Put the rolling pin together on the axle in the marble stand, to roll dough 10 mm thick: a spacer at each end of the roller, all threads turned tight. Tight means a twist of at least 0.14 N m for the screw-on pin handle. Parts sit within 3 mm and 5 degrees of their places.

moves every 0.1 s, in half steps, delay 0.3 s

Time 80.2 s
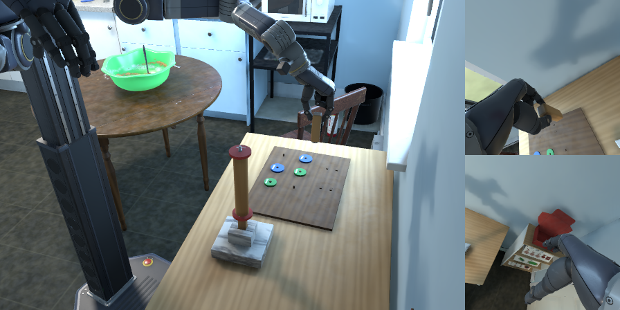C534 R434554402500600500584500446096t515488623i521606624m504606625r487607622l472604602e368566409 L552638500500600500403500524010t516471624i515437625m507455563r490457556l478458551e497583581

hold
hold
hold
L486492497500492500500
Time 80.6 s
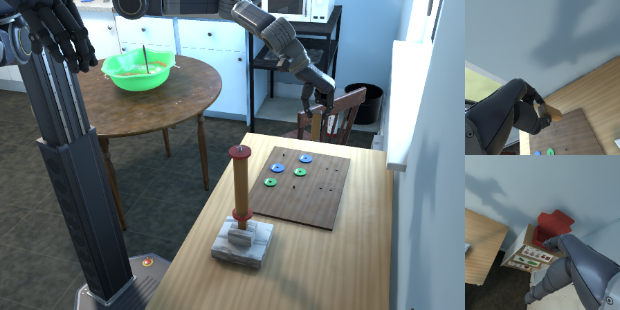C534 R434553401500600500584500446096t515488623i521606624m504606625r487607622l472604602e368565409 L552638500500600500403500523010t516471624i515437625m507455563r490457556l478458551e497583580

L471486490500484500500
L455482480500476500500
L444478476500468500500
L438476473500464500500e502484450
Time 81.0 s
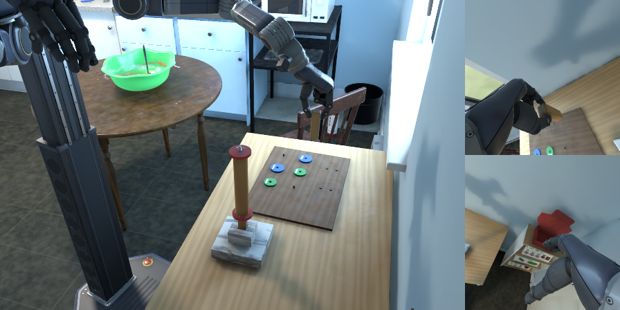C534 R434553402500600500584500446096t515488623i521606624m504606625r487607622l472604602e368565409 L549636499500600500402500518010t516471624i515437625m507455563r490457556l478458551e497582579

L438476471500464500500e501484442
L438476471500464500500e499484438
L438478473500464500500
L440476475502464500500
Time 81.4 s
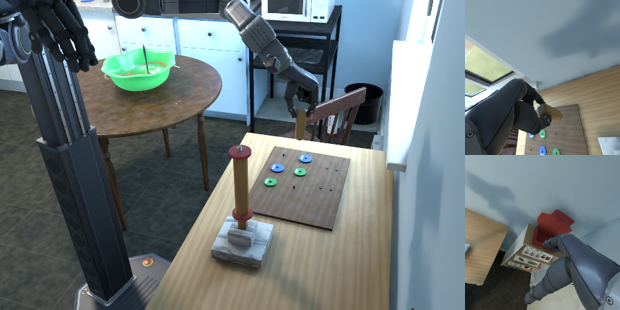C534 R434553401500600500584500446096t515488623i521606624m504606625r487607622l472604602e368565409 L537632492500600499400500492010t516471624i515437625m507455563r490457556l478458551e498579569

L440474475502462502500
L438476473500462502500
L438478473500464500500e481482432
Re502498500 L440478475502466500500e479462434
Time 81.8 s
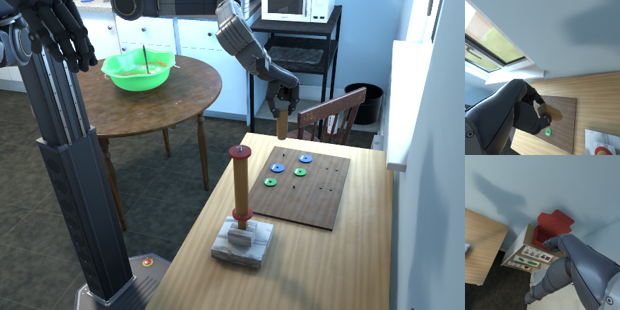C534 R434553401500600500584500446096t515488623i521606624m504606625r487607622l472604602e368565409 L524627486500600500407500465010t516471624i515437625m507455563r490457556l478458551e496577556

L446478478500468500500e476456442
L457482483500474500500e478462454
L471486490500482502500e483474467
L484492499500490502500e490486479
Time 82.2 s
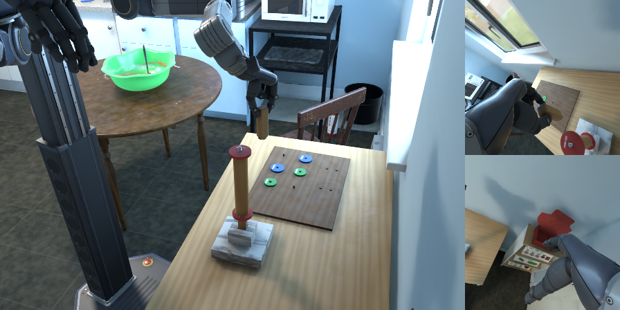C534 R434553401500600501584500446096t515488623i521606624m504606625r487607622l472604602e368565409 L511622480501600500419500441010t516471624i515437625m507455563r490457556l478458551e492571542

hold
L500500504
hold
L498500502500502500500
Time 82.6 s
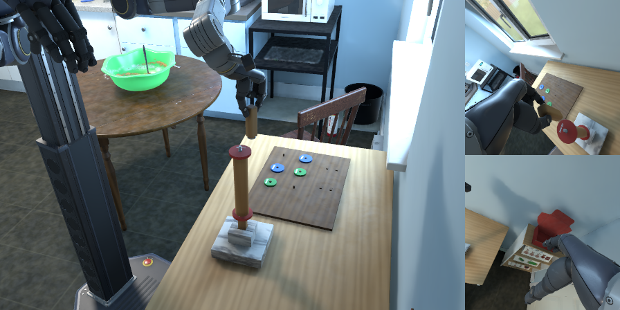C534 R434553401500600500584500446096t515488623i521606624m504606625r487607622l472604602e368565409 L507620478500600500425500434010t516471624i515437625m507455563r490457556l478458551e490567538

L490500497500508500500
L480500494500514500500e498490500
L471500490500522500500e496478500
L469502488500524500500e492472493
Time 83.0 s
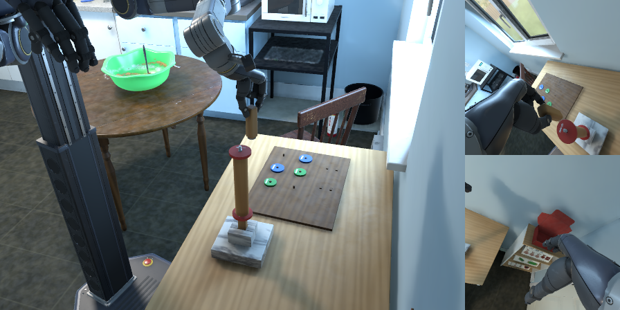C534 R434553401500600500584500446096t515488623i521606624m504606625r487607622l472604602e368565409 L506621477500600500423500436010t516471624i515437625m507455563r490457556l478458551e489567538

L475508490500520500500e494480498
L482514497500514500500e496492496
L490510501e498498498
L498502502e498498498
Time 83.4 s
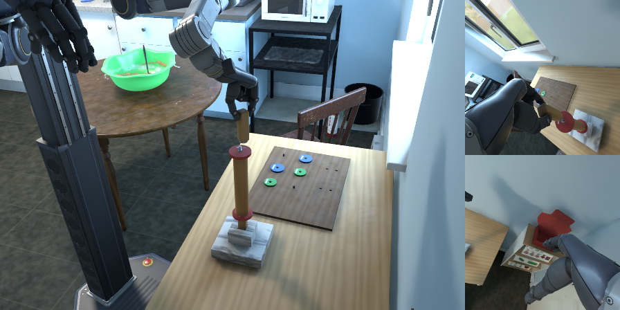C534 R433553401500600500584500446096t515488623i521606624m504606625r487607622l472604602e368565409 L500622474500600500414500449010t516471624i515437625m507455563r490457556l478458551e488562537

R500498504
hold
hold
hold
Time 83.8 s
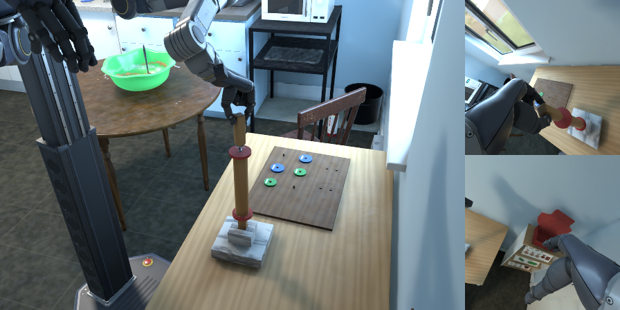C534 R434553401500600500584500446096t515488623i521606624m504606625r487607622l472604602e368565409 L499623474500600500412500452010t516471624i515437625m507455563r490457556l478458551e488562537

Lt500486496
L500498506
hold
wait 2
L498500504
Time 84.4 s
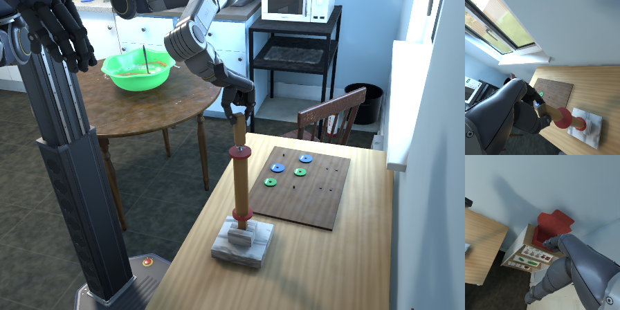C534 R434553401500600500584500446096t515488623i521606624m504606625r487607622l472604602e368565409 L499623474500600500412500452009t515471624i515437625m507455563r490457556l478458551e488562537

L498502502
L498504502
L500506502
L500508504
L500508504
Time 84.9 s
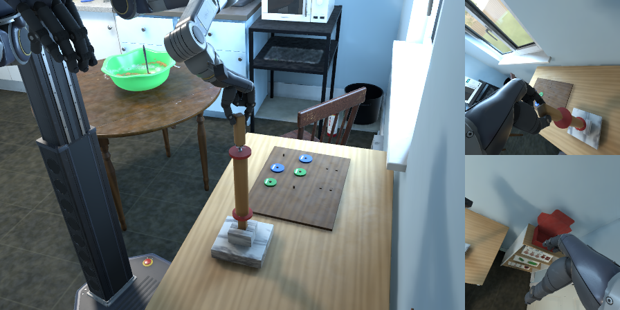C534 R434553401500600500584500446096t515488623i521606624m504606625r487607622l472604602e368565409 L499624474500600500412500452009t515471624i515437625m507455563r490457556l478458551e488562537

L500506504
L498506504
L498508504
L498508504
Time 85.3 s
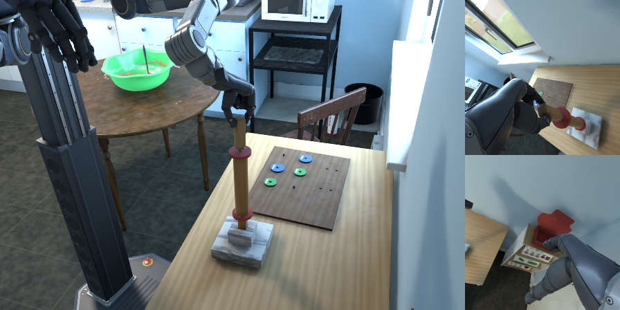C534 R434553401500600500584500446096t515488623i521606624m504606625r487607622l472604602e368565409 L499626474500600500412500452009t515471624i515437625m507455563r490457556l478458551e488563537

hold
L500498504
hold
hold
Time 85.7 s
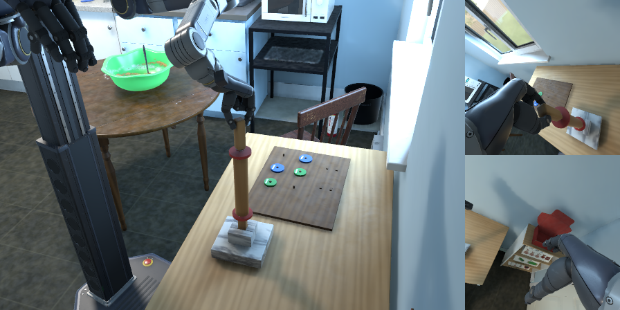C534 R433553401500600500584500446096t515488623i521606624m504606625r487607622l472604602e368565409 L499627474500600500413500451009t515471624i515437625m507455563r490457556l478458551e488564536

hold
Lt502486496
L498500504
hold
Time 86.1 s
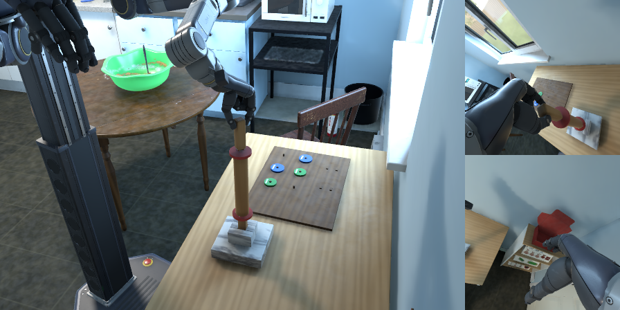C534 R434553401500600501584501446096t515488623i521606624m504606625r487607622l472604602e368565409 L499627474500600500413500452009t515471624i515437625m507455563r490457556l478458551e488564537

L498500502500504500500
L498500504500510500500
L498500504498518500500
L498502504498532500500
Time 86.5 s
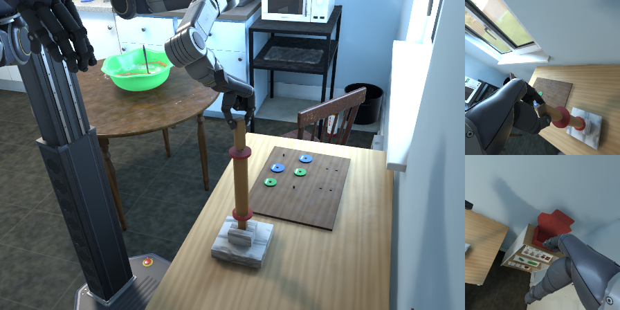C534 R433553401500600500584500446096t515488623i521606624m504606625r487607622l472604602e368565409 L499627474500600500412500453009t515471624i515437625m507455563r490457556l478458551e488564537

L500502504500564500500e520486550
L500502504500594500500
L500502506500608500500e529486597
L500502506500610502500
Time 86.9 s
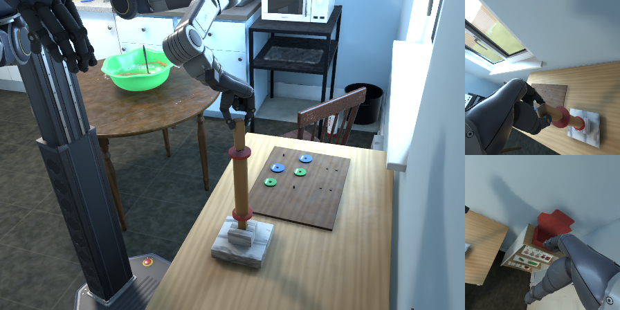C534 R433553401500600501584500446096t515488623i521606624m504606625r487607622l472604602e368565409 L499627473500600500402500479009t516471624i515437625m507455563r490457556l478458551e491562543

L500502506500606500500e518504602
L498502504498602500500e509504589
L498502502498592500500e504506571
L500502504498582500500
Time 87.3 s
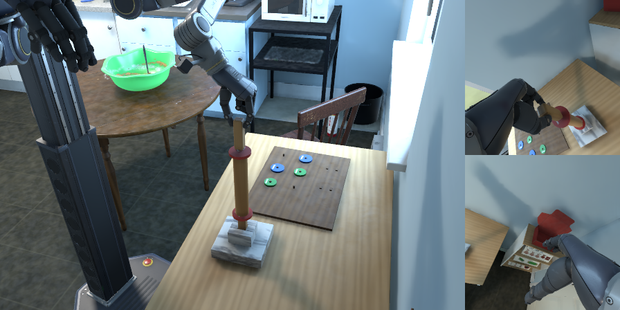C534 R434553402500600500584500446096t515488623i521606624m504606625r487607622l472604602e368565409 L499627474500600501417500556009t516471624i515437625m507455563r490457556l478458551e496560564

L500502504498576500500
L500500502498572502500
L502500502500572502500
Re502500500 L502502504500574500500e503550490
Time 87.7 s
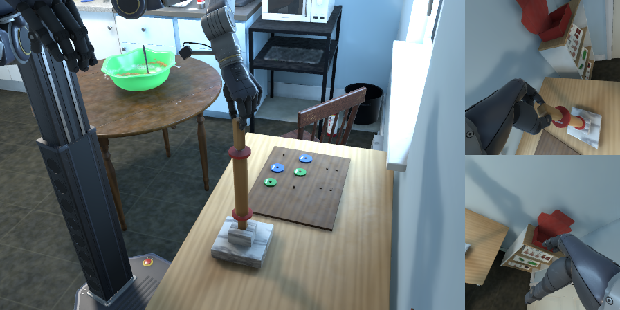C534 R433553401500600500584500446096t515488623i521606624m504606625r487607622l472604602e368565409 L499627474500600500467500594009t516471624i515437625m507455563r490457556l478458551e497564577

L500502504498580500500
L498500502500586500500e499546456
L498502502500594500500
L498502502500604500500
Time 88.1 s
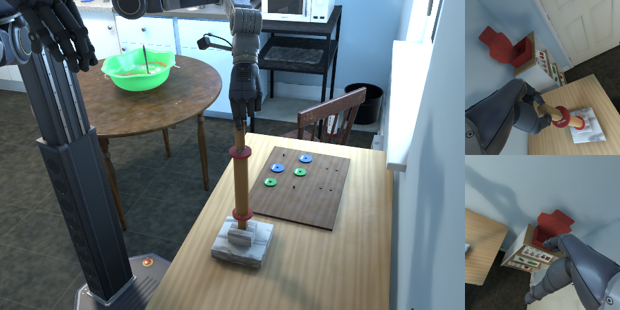C534 R434553401500600500584500446096t515488623i521606624m504606625r487607622l472604602e368565409 L499627474500600500523500597009t516471624i515437625m507455563r490457556l478458551e498575576

L498502502500608500500e485498380
L498502502500608500500
L498500502500576498500
L496500502502532498500
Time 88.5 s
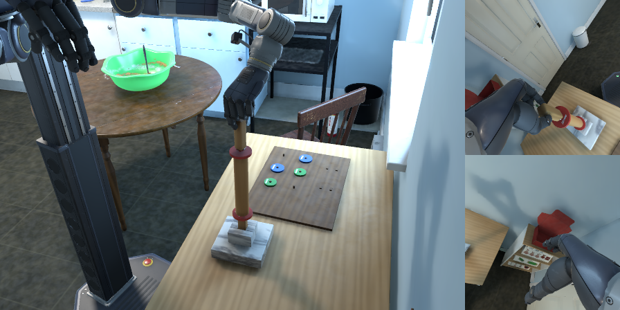C534 R434553401500600500584500446096t515488623i521606624m504606625r487607622l472604602e368565409 L499627474499600500583501555009t516471624i515437625m507455563r490457556l478458551e496580557

L500500506502508498500t499486496
hold
hold
Li502513496
